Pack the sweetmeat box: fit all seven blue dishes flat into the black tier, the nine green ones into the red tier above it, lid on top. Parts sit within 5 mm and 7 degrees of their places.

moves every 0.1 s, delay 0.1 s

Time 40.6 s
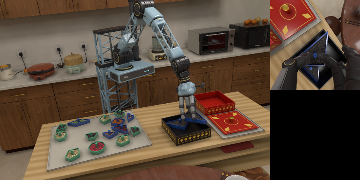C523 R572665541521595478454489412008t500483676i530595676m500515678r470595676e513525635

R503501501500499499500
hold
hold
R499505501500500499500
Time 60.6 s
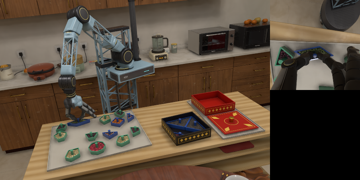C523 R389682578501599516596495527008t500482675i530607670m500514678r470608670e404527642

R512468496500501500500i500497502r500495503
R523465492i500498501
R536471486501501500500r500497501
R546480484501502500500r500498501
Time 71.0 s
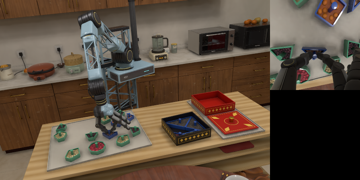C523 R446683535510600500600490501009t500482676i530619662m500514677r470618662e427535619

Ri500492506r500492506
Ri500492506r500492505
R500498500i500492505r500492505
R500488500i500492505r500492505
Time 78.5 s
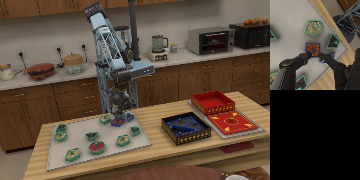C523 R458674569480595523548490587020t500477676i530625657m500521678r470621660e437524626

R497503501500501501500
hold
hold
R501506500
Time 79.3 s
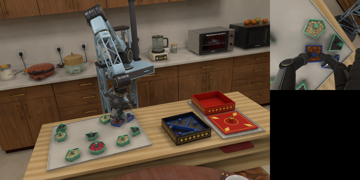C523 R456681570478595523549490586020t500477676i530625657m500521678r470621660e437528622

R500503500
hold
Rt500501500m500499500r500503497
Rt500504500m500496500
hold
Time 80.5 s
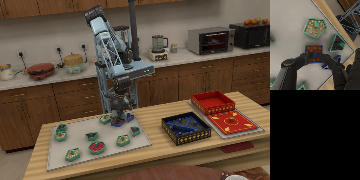C523 R456682570478595523549490586011t500481676i530624657m500515678r470620661e437529621

Ri500492506r500494505
Ri500492506r500495504
Rt500505498i500492506m500492497r500496503
Rt500503499i500492505m500495499r500498501
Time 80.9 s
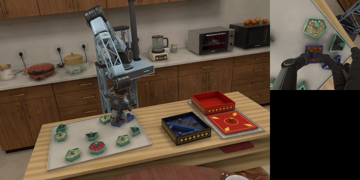C523 R456682570478595523549490586009t500483675i530614665m500515677r470612668e437529621

Ri500492505r500500499
R500498500i500493504r500502498
R500489500m500495498r500505496
R502479500e498490511
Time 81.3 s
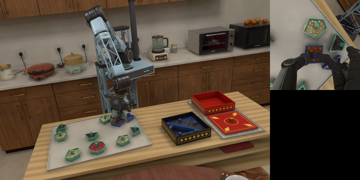C523 R456682570478595523549490586010t500482676i530606670m500515678r470606671e437529621

R509469497
R517466492m500494498r500507495
R531471485500501500500t500505498i500498501m500493497r500506496
R541480481i500496502m500491497r500504497
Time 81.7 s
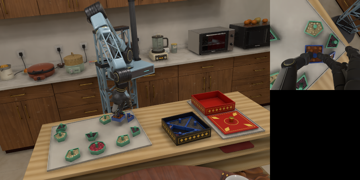C523 R460670568478595523549491587010t500482676i530604672m500515678r470607671e438523626

R547489479t500506498i500494503m500490496r500501499
R548493479t500507497i500494503m500489495
R548496479500501500500t500508497i500495503m500488495r500501499
R548498479
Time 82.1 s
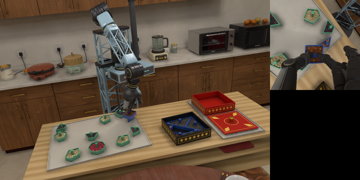C523 R479664560479595523550490586009t500482676i530599674m500514678r470605672e447526621

R548499478i500498501
R548500478500500500500
R548500479500501500500e523522479
R548501479
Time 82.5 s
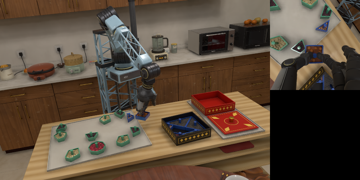C523 R501664551479595524551490585009t500482676i530595676m500514677r470603673e459533612

R547500479
R548500479
R548500478
R548501478500501499500
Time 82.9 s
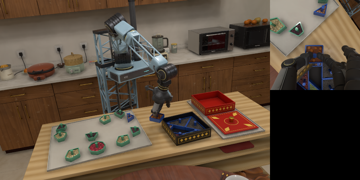C523 R522664543479595524552490585009t500482676i530595676m500514677r470603674e471544604

R545501480
R540502483
R530505487499500500500
R521508491
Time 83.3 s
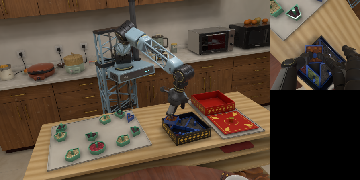C523 R542664535480595525553489584009t500482676i530595676m500514677r470603674e485556598

R510506495
hold
hold
hold
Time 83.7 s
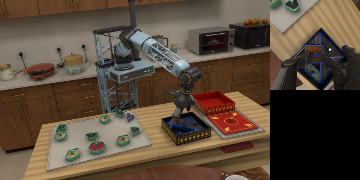C523 R547667532479595524553490584009t500482676i530595676m500514677r470603674e490560597

R500504501498500500500
R499509501497499501500
R499514501
R501518500
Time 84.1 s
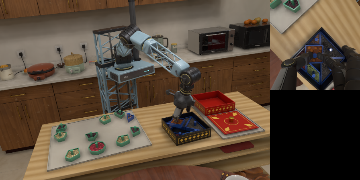C523 R547669532479595522552492585009t500482676i530595676m500514677r470603674e490560597

R500518500
R500516500
R499514500
R499512500
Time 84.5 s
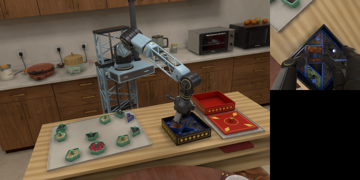C523 R547677532479595522552492585009t500482676i530595676m500514677r470603674e491564595

R500511500
R500511501
R500508500
R500502500
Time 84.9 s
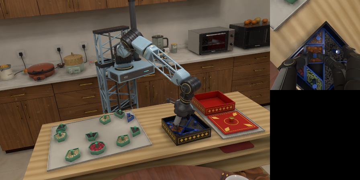C523 R547682532478595522552492585009t500482676i530595676m500514677r470603674e492566595

hold
hold
Rt500504498m500494498r500503498
R500499500t500499500m500499500r500501500e496501499
R500497500m500501500
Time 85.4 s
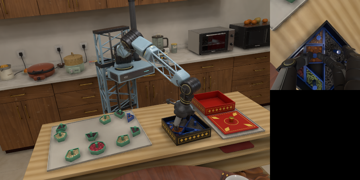C523 R547682532479595521552492585009t500482675i530595676m500514678r470602674e492566594

R499494500
R500486500t500499500m500501500
R499479502500501500500i500502499m500501500
R489478509499505499500t500496500i500510495m500504500r500507496
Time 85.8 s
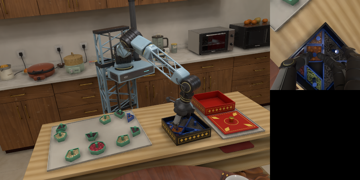C523 R547678532479595521552493585012t500481676i530595676m500516678r470603673e491565595

R476480518498509498500i500519490m500505500r500514491
R465485525497513497500i500519488r500512492
R460492529497515496500i500515490r500509493
R457496531497516496500i500506495r500506495
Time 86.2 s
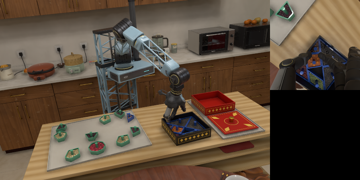C523 R533671542486597520566494575020t500477676i530614666m500521678r470615665e476546603

R457497531497516496500i500506495r500507494
R457498531497516496500i500506495r500507494
R457499531497516497500i500506494r500505495
R457500532497517497500e470471530
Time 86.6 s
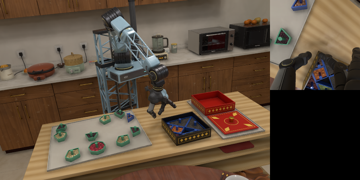C523 R517671553495598517580494559020t500477676i530621660m500521678r470622659e464534611

R457500532496517498500i500502498e472472532
R457500532496516498500i500505496e477473533
R458499531496516498500i500505496
R458500531496516499500r500501500
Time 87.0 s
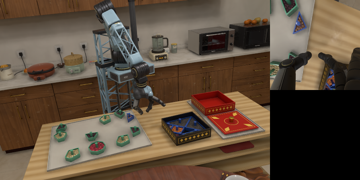C523 R498671566502599511592494538020t500477676i530623659m500521678r470624657e452521625

R458501531496516499500
R462504530496514499500
R466507526496513500500
R475511518497510500500
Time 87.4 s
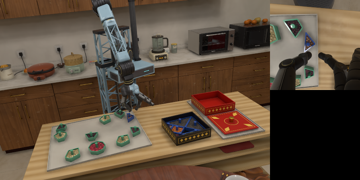C523 R481672578506600503598494516020t500477676i530623658m500521678r470625656e446512639

R485513511499506500500
R493509505
R498503502
R500500501
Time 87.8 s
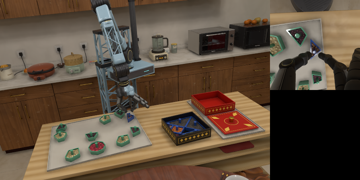C523 R475676582506600501599494509020t500477676i530623658m500521678r470625657e445511641

hold
R500501500
R500506500
R500513500500499501500
